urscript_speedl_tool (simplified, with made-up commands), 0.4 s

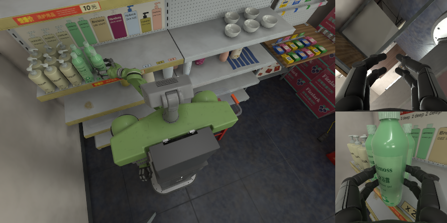R -407 720 694, -88 17 44, 45 0 89, 52, tips 19 -34 146, 18 34 146, -18 34 146, -18 -34 146. L -174 1411 121, 20 19 -96, 65 71 27, 20, tips 18 18 146, 18 -18 147, -18 -18 147, -18 18 147. Base. Camera 1863, 0 88 47, 100 0 0

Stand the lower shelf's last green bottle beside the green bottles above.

right: speedl(in_tool([-0.008, 0.000, 0.095, 0.00, -0.01, -0.03]), a=5)
right: rq_move(180)
right: set_thumb([0.000, 0.000, 0.000])
right: set_index([0.000, 0.000, 0.000])
right: set_middle([0.000, 0.000, 0.000])
right: set_ring([0.000, 0.000, 0.000])
left: speedl(in_tool([0.000, 0.000, 0.000, 0.00, 0.00, 0.00]), a=5)
left: rq_move(216)
left: set_thumb([0.000, 0.000, 0.000])
left: set_index([0.000, 0.000, 0.000])
left: set_middle([0.000, 0.000, 0.000])
left: set_ring([0.000, 0.000, 0.000])
set_base([0.000, 0.000, 0.000])
